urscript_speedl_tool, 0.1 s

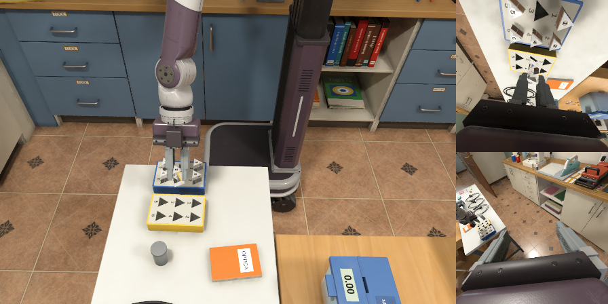R -301 365 1063, -47 49 -73, -84 1 55, 94. L -98 640 507, -2 90 -44, 100 0 -4, 20. Camera 755, 2 75 67, 100 -2 0

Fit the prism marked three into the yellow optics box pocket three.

speedl(in_tool([0.000, 0.000, 0.000, 0.00, 0.00, 0.00]), a=5) # right
rq_move(0) # right
speedl(in_tool([-0.022, 0.003, 0.100, 0.00, 0.00, 0.00]), a=5) # left
rq_move(227) # left
